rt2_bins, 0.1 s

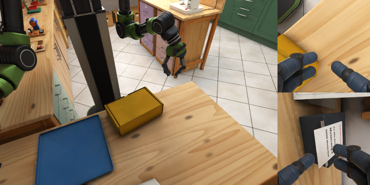R 696 -481 888, 82 4 -57, 57 3 82, 26, tips 0 -22 145, 12 21 146, -12 21 147. L 431 307 958, 12 -12 -99, 67 74 0, 20, tips 0 19 145, 12 -17 146, -12 -18 146. Base. Camera 932 -65 1407, -68 25 -69, 39 92 -5

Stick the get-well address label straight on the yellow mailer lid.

0 132 128 125 128 128 128 203 128 128 128 128 128 128 128 128 128 128 128 128 128 128 128 215 128 128 128 128 128 128 128 128 128 128 128 128
